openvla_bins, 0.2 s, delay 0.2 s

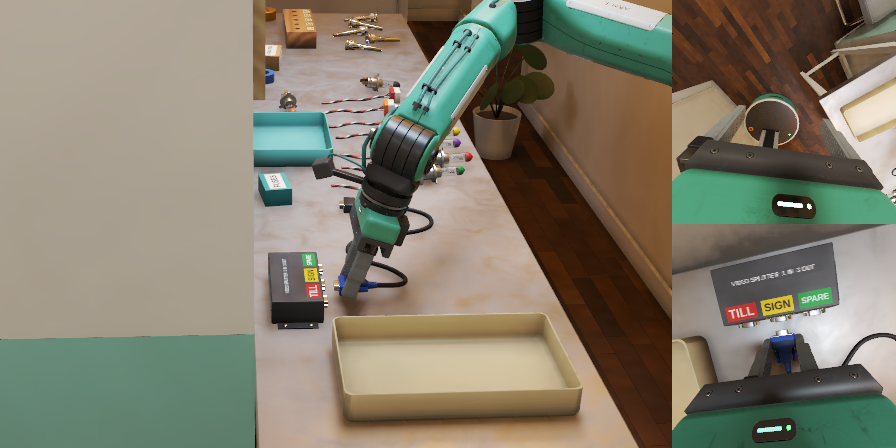R 19 80 1552, -34 86 37, -8 -42 90, 33. L 430 63 1018, -2 91 42, -76 -29 58, 110. Camera 751, 3 -91 -42

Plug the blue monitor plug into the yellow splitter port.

124 128 129 126 125 126 0 128 128 128 128 128 128 255
